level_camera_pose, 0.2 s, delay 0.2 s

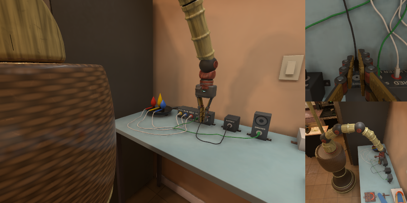R 267 270 713, -1 100 0, -75 0 66, 9. Base. Camera 322, 0 24 97, 100 0 0
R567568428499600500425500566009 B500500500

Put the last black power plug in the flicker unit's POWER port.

R568569429500600500425500566000
